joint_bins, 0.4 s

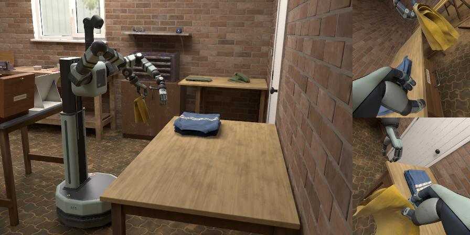R joints 138 24 56 125 44 7 -17, 452 -47 996, 1 0 -100, 90 44 0, 0, tips 15 35 103, 18 48 105, 3 46 104, -11 44 103. L joints 118 49 37 98 5 -23 -91, 535 175 909, 10 -20 -97, -44 87 -23, 31, tips 12 -17 105, 18 -62 105, 3 -61 105, -11 -62 102. Torso joints 704. Base. Camera 1154 -2104 1438, -21 94 -26, 97 22 2

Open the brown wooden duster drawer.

129 173 113 128 105 107 46 0 128 128 128 128 128 128 128 128 128 128 128 128 112 135 133 164 112 204 145 97 128 128 128 128 129 128 128 128 128 128 129 128 128 128 128 128
